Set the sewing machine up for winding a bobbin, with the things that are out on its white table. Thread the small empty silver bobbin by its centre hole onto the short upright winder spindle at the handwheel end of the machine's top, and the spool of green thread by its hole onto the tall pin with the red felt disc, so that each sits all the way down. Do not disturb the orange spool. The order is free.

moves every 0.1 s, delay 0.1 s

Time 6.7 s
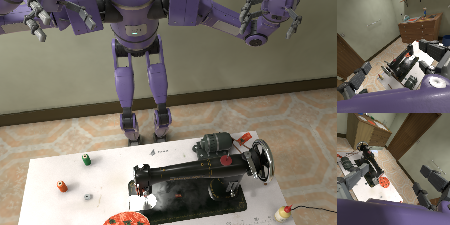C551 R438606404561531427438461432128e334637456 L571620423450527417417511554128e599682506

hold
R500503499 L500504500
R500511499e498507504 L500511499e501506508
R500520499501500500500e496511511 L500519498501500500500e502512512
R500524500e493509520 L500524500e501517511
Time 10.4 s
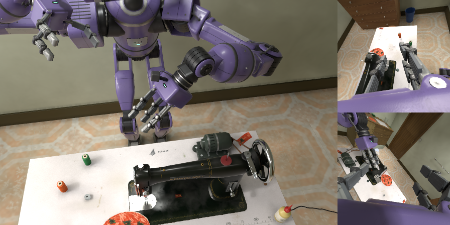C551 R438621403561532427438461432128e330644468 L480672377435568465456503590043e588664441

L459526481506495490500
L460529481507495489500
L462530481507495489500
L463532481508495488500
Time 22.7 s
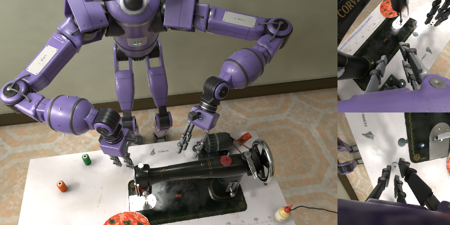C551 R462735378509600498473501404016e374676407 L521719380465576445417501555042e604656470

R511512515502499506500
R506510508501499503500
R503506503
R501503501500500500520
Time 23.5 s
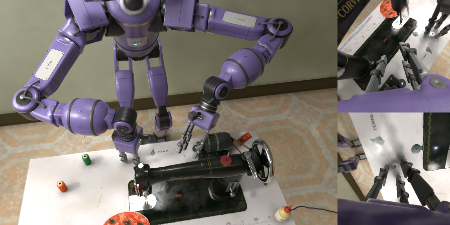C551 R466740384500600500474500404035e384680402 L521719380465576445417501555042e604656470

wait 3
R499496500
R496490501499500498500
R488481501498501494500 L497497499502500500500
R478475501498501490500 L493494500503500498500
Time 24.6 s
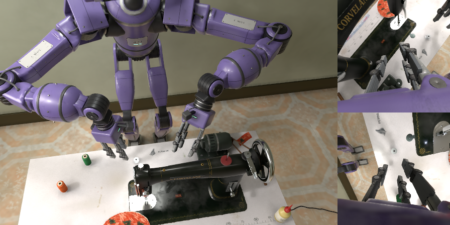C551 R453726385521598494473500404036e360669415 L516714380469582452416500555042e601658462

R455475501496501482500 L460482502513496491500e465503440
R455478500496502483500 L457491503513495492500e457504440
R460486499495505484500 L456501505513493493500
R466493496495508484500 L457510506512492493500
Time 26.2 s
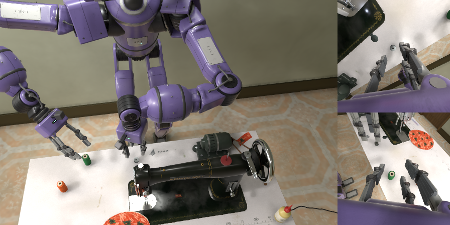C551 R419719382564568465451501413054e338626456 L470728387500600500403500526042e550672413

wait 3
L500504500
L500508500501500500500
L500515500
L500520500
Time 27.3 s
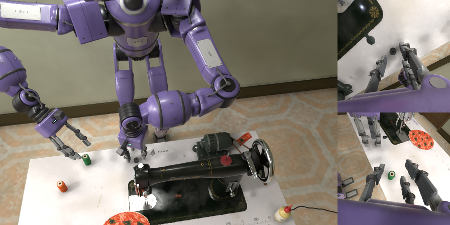C551 R419719382564568465451501413054e338625456 L470738387500600501403500526042e550677414

L500503500
hold
hold
L500499500500500500490
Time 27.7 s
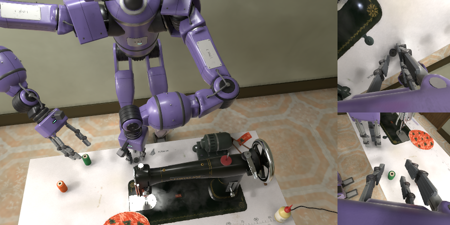C551 R419719382564568465451501413054e338625456 L470740387500600501403500526028e550678414

hold
hold
hold
L500500500500500500490
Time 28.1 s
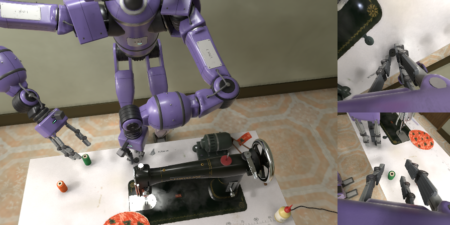C551 R419719382564568465451501413054e338625456 L470740387500600501403500526018e550678414

hold
hold
hold
hold
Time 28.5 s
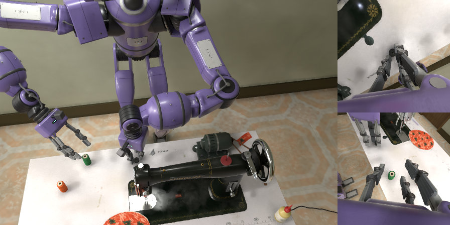C551 R419719382564568465451501413054e338625456 L470740387500600501403500526016e550678414

hold
L501495500499499500500
L504490499498499501500
L512483497494499502500
L521478496490499502500e528484509
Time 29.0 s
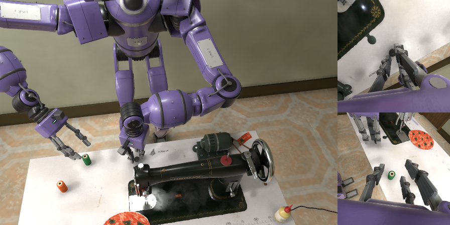C551 R419719382564568465451501413054e338625456 L472737386499600498403500525016e551677415

R500500501 L528475495486498503500
L533475494484498504500
R500500500 L536476494483500505500
L538475495483501504500
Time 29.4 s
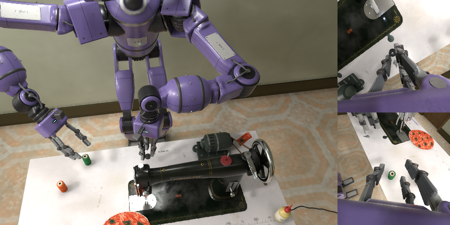C551 R419719382564568465451501413054e338625456 L485726384494597475403500523016e567670421

L540473495483502504500
L541471495484503504500
L541469495486505504500e541472549
L540467496489507503500e536466551
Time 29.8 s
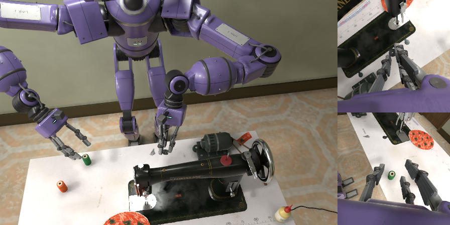C551 R419719382564568465451501413054e338626456 L502713382486587452404500527016e587663439

L539466495495508502500e527463547
Re500500500 L539465494501509500500e518466539
Re500501500 L539464491506508497500e509472524
L538465490510506495500
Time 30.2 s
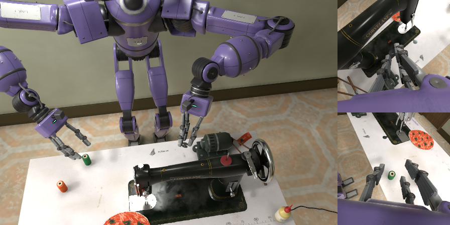C551 R419720382564568465451501413054e338626456 L520698379479584451408500539016e600648459

L539467488514503494500
L540469486516500493500
L541471484516498492500
L541473483516497491500
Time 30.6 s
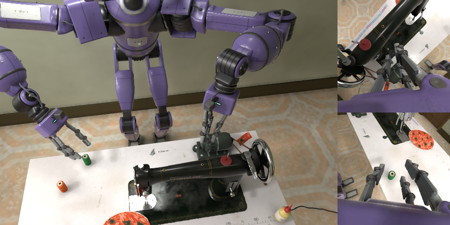C551 R419719382564568465451501413054e338626456 L537683374484594470409499542016e599641459

L541476482516495492500
L540478483515493493500
L533483486513494494500
L525488489509495494500
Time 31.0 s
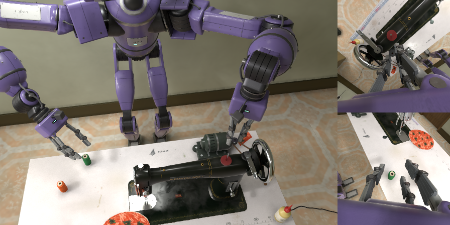C551 R419719382564569465451501413054e338626456 L555672366495599491407498536016e592638447

L517492492506496495500e488489487
L511495496504497497500e493490494
L505497498e496493496
L502499498501500499500e498495500
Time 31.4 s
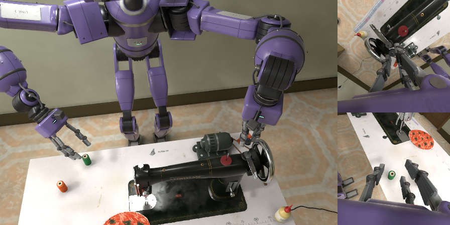C551 R419719382564568465451501413054e338626456 L562669364499600499405499531016e587635440

hold
hold
L500500500
hold
hold
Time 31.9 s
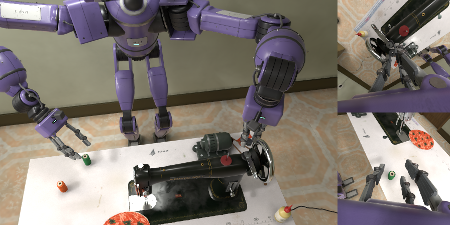C551 R419719382564568465451501413054e338626456 L562669363500600500405500531016e586633440

L501503497
L502506493
L503509492
L503510493
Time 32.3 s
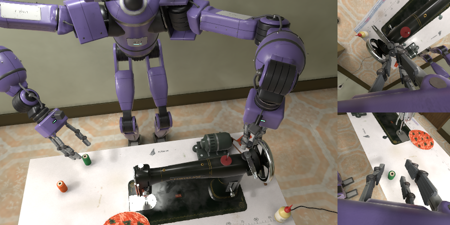C551 R419719382564568465451501413054e338626456 L563671361500600500405500531016e586634439

L502509495
L500508498
L500507499
L500506500
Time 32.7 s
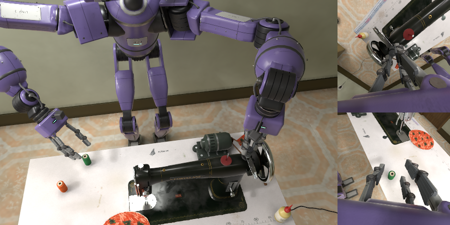C551 R419719382564568465451501413054e338626456 L563675360500600500405500531016e585635438

L500505500
L500506500
L500507500
L500509500
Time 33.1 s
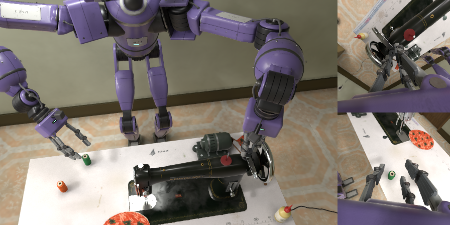C551 R419719382564568465451501413054e338626456 L563677360500600499405500531016e586636438

L500511500
L500512500
L500510500
hold
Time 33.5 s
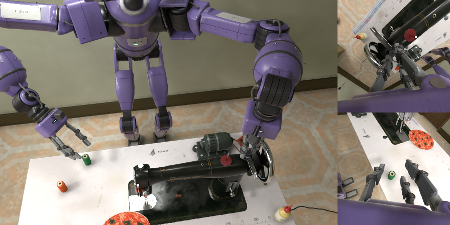C551 R419719382564568465451501413054e338626456 L563679360500600499405500531016e586638439

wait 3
L500504500
L500501500501500500520
hold
hold
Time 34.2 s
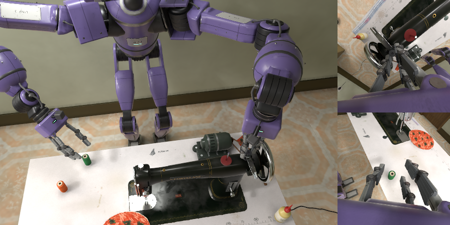C551 R419720382564568465451501413054e338626456 L563679360500600499405500531016e586638439

hold
hold
L500499500
R500501500 L500498500
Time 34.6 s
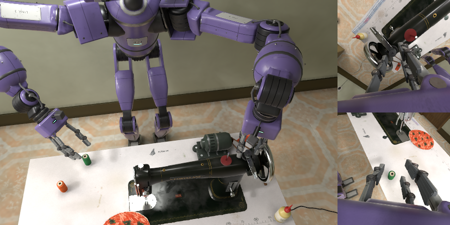C551 R419719382564568465451501413054e338626456 L563679360500600500405500531036e586638439

R501504500 L502495500
R502509500499500500500 L506491501499499500500
R503518498 L517486502498499500500
R505525498 L528482504496499501500
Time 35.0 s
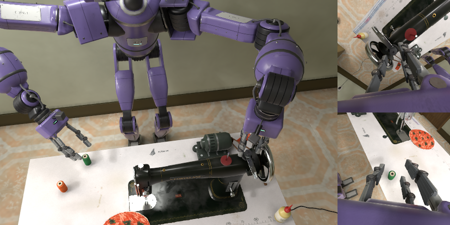C551 R420721382564568465451500413054e338627455 L565677360500600499405500531036e586637439

R506524498 L538482506494498502500
R505520498 L544483508493497502500
R503513499 L546484509492497502500
R501508499500501500465 L546485510492497502500
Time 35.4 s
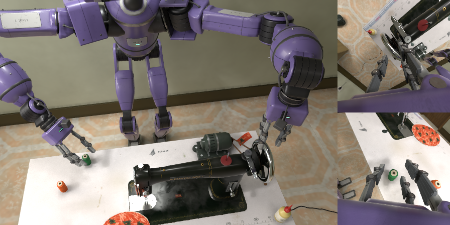C551 R422731381564568465452500413054e337637451 L580669362498600491404500528036e591634447

L546486510491497502500
R500501500 L546487511491497502500
L546486513490497502500e511493530
L545485515489496503500
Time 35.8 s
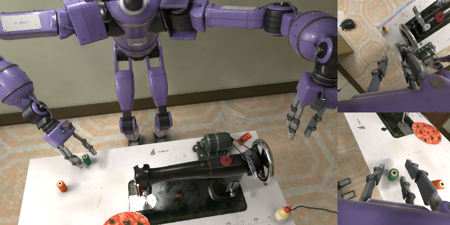C551 R422734380564568464451500413053e337638450 L600663366495597478403500523036e597633459

L541484519487496503500
L534484522486496502500
L513485526485495502500
R500500500500500500493 L489487527486495502500
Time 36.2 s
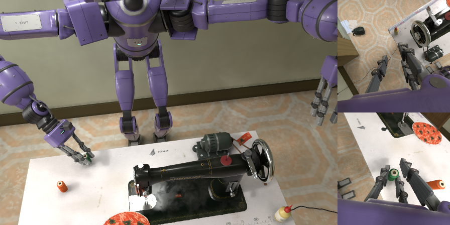C551 R422734380564568464451500413024e337638450 L618656374493591459402500518036e602630476

R499500501500500500504 L468490523489497501500
L457494517493498501500
L456498511495498502500
L462499506496499502500
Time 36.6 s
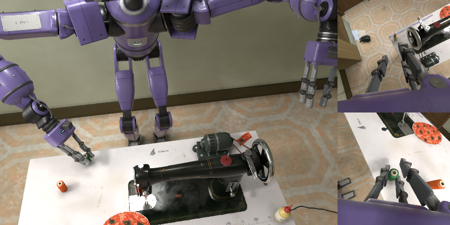C551 R422734381564568464451500413024e337638450 L608652384494582444401501512036e603624500

L474499503497499501500
L484499501498499501500
L493499501
L498500500
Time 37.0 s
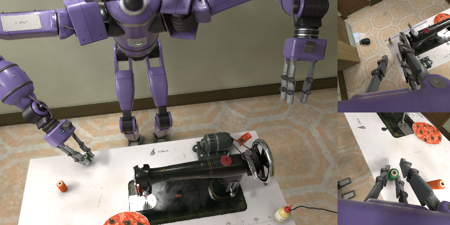C551 R422734381564568464451500413024e337638450 L595651387495579439400500509036e601622506

hold
hold
R501495500
R503488499499499500500
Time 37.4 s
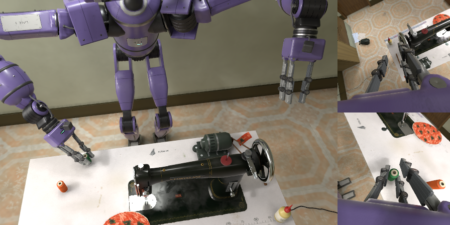C551 R422734381564568464451500413024e337638450 L595651387494579439400500509036e601622506

R510479498 L500500500499500500500
R518472497500498499500
R528467495499497498500
R538466494499496497500 L500500500
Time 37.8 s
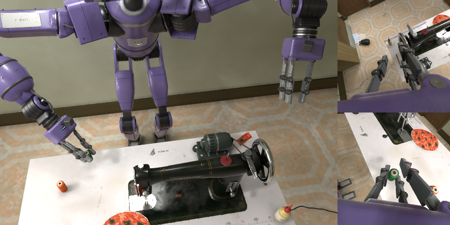C551 R426725380565568465452499412024e338635451 L595651387494579438400500509036e601622507

R543467493499497498500
R545468493498497498500
R545469493498498498500
R546471494499498498500
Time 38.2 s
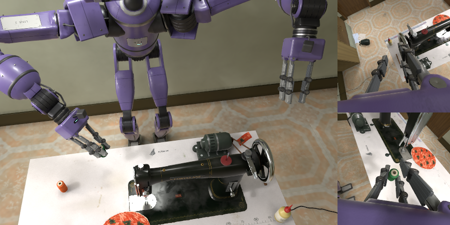C551 R444710377568565467457499410024e339640445 L595651386494579438400500509036e601622507

R547472494e517521466
R547473494499499499500
R547474493
R547475493
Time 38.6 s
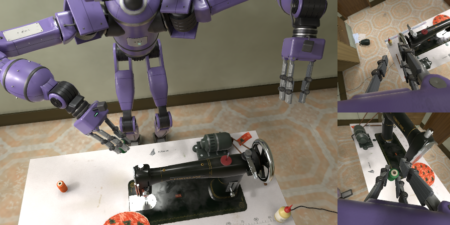C551 R465698374570564467459498409024e346649430 L595651386494579438400500509036e601621507

R547474493500500500500
R547475493e540508461
R548476493500500501500e545502462
R548476491500501501500e547500465
